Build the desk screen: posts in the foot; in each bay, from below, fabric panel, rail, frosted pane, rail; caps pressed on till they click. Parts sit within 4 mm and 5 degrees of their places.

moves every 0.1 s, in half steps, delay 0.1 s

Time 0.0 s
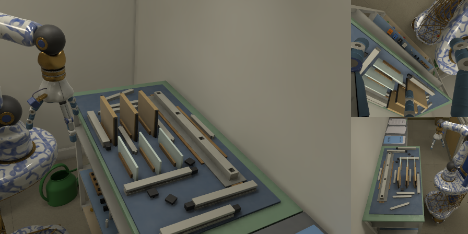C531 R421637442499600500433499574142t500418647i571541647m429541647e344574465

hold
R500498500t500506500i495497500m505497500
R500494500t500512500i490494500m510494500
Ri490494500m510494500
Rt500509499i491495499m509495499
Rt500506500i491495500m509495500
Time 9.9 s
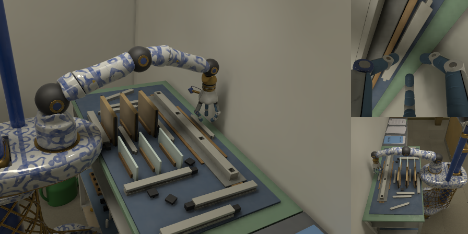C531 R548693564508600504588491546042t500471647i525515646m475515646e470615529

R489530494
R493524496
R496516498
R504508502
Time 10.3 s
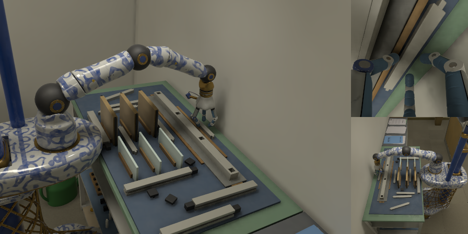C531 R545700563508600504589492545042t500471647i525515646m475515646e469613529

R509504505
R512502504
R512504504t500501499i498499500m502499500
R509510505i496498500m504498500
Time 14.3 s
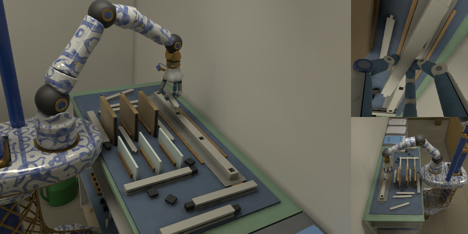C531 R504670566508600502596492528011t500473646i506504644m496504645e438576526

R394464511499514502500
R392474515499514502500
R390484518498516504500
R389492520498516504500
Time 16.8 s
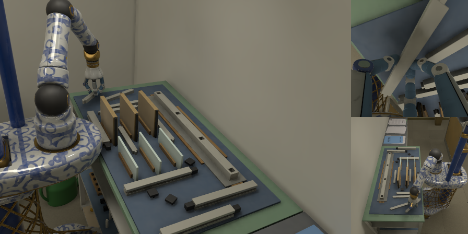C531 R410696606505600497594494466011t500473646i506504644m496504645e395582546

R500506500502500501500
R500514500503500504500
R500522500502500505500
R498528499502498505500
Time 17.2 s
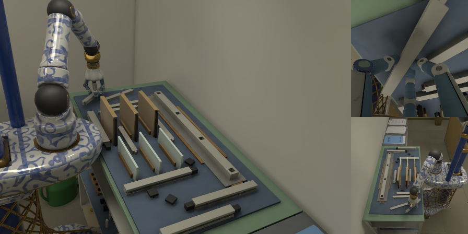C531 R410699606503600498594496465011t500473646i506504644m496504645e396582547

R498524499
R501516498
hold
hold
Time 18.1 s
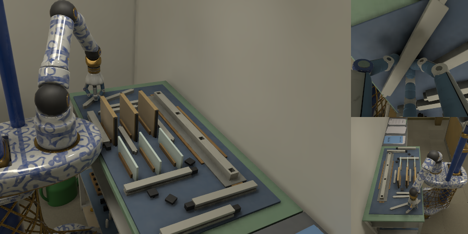C531 R410704606502600499594498466013t500472646i506505644m496505646e398585549

Rt500499500i501500499m499500499
Rt500498500i502501499m498501499
Rt500490501i512506501m487506500
Rt500483501i521511502m475512500
Rt500481500i520510502m475512500
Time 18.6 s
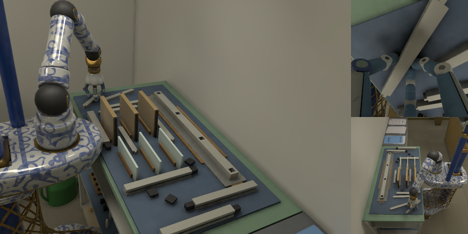C531 R410704606502600499594498466020t500469646i510507644m492507645e398585549

R500498500t500488501i509505502m489505501
R500488500t500488500i506503501m494503501
R503474499500498500500t500496501i505503501m496502501
R512460495500492500500t500502500i505503500
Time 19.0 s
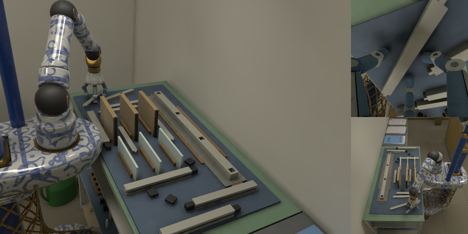C531 R410703606502600499594498466060t500451646i528516647m471517646e398584549

R524448488500482500500t500507500
R542438481500470500500t500508500
R559432475500460500500t500506500
R572434468498450499500t500505500
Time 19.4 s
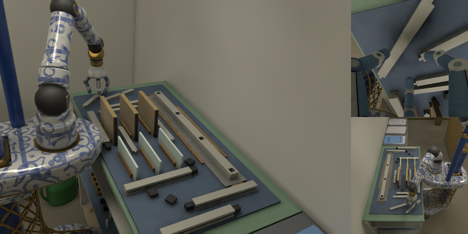C531 R416692604502600500598498480064t500455646i532519647m467519647e401578542

R581438464497442501500t500505500
R583440459497438501500t500504500
R583442456500438500500
R579442454500436500500
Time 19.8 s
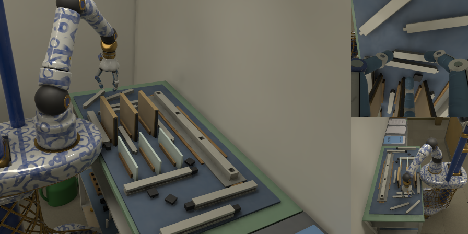C531 R430679597501600500599499517061t500460647i533519647m467519647e411570531

R575446454498436499500
R569456451497436501500
R564466448497436501500
R559478445498436499500
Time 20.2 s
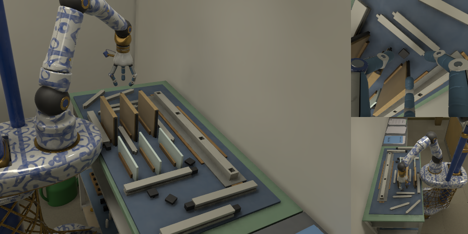C531 R449666585500600501575499566060t500462647i533519647m467519647e417565520

R554488442498438499500
R550494441498438499500
R546498439500436500500
R540500438500436500500
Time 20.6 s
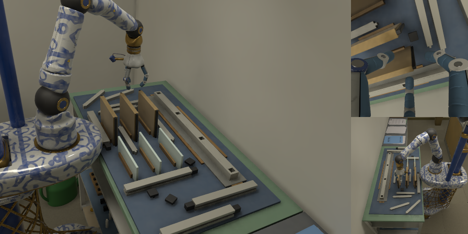C531 R462663573500600500535500594060t500462647i533519647m467519647e420563513

R536500433498436499500
R533498434498438499500
R530498436498442499500
R522498446498450499500
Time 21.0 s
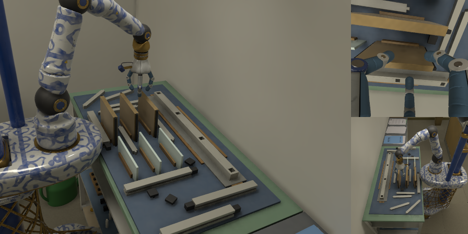C531 R470663558499600501486499599060t500462647i533519647m467519647e421561506

R516500457498460499500
R512500470498472499500
R507498483498484499500
R504500493
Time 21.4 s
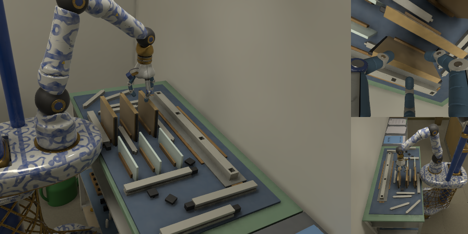C531 R474662548500600500456499590060t500462647i533519647m467519647e420560502

R501500498499498502500
hold
hold
R500500500
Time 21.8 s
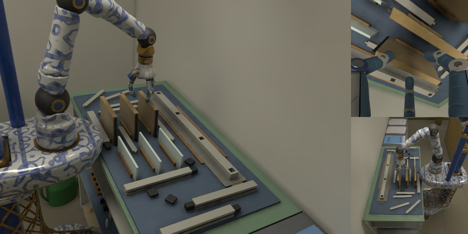C531 R474662547499600500453500588060t500462647i533519647m467519647e420560502

B499496500
B498489500
B497482500
B496476500
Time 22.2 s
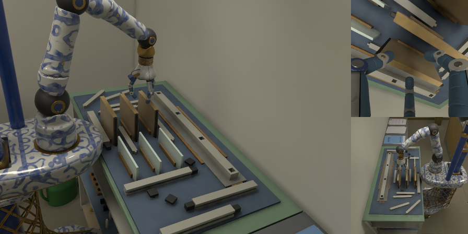C531 R475662544499600500453500589060t500462647i533519647m467519647e421560499

B495470501
B493465501
B492459501
B492455501
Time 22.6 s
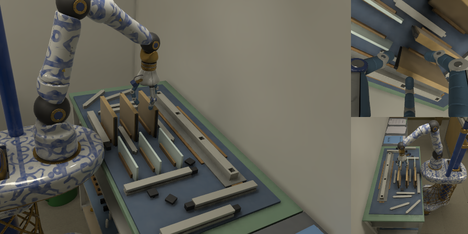C531 R479662530499600500453500588060t500462647i533519647m467519647e425560487

B491452500
B491450500
B491449501
B490448501
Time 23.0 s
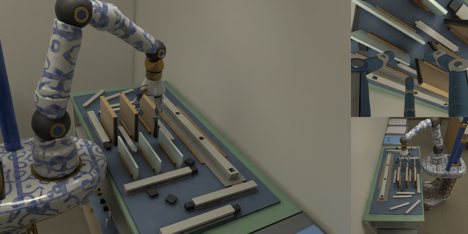C531 R486662509499600500453500588060t500462647i533519647m467519647e431560466

B490449501
B491450501
B492454500
B492457500
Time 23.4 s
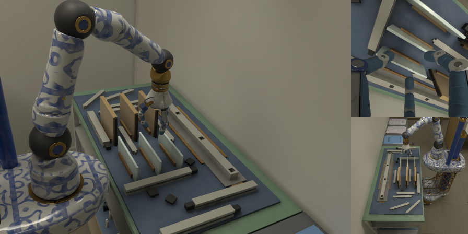C531 R492662488499600500453500588060t500462647i533519647m467519647e438560444

B493461501
B494466501
B495473500
B496480500
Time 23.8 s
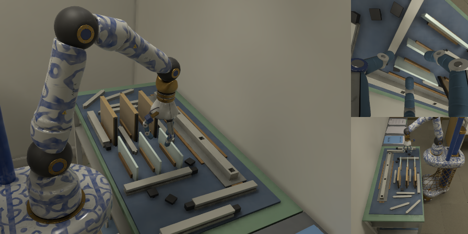C531 R497662472499600500453499588060t500462647i533519647m467519647e443560428

B497486500
B499493500
hold
hold
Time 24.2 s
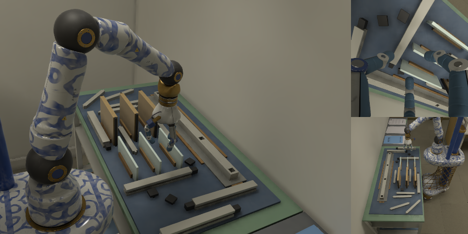C531 R499662467499600500453500588060t500462647i533519647m467519647e445560421

hold
hold
hold
R500502500
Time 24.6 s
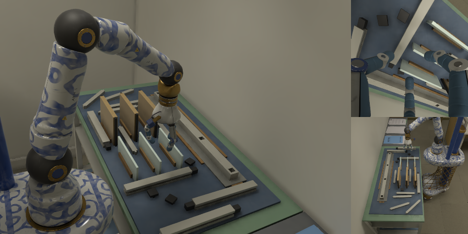C531 R499662467499600500453500588060t500462647i533519647m467519647e445560421

R500508500
R501520498
R499536497
R499552497
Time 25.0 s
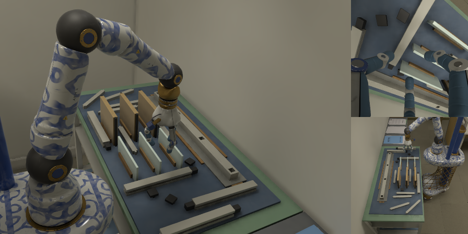C531 R499666467499600500453500588060t500462647i533519647m467519647e446561422

R501568498
R499578497
R499572497501502498500
R499558497
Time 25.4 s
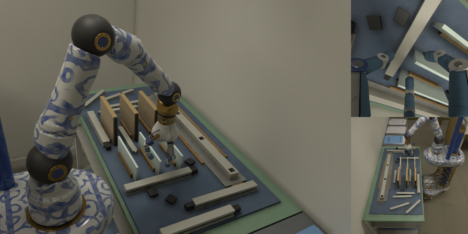C531 R498681467499600499453500588060t500462647i533519647m467519647e452564427

R498540499
R500524500
R500512500
hold
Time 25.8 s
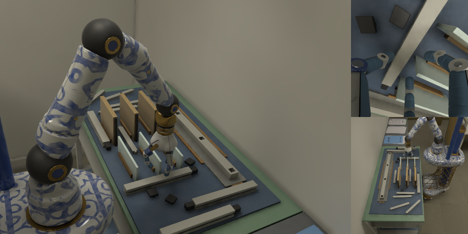C531 R498689466499600500454500589060t500462647i533519647m467519647e457566431

hold
hold
R500506500
R500514500
R500526500
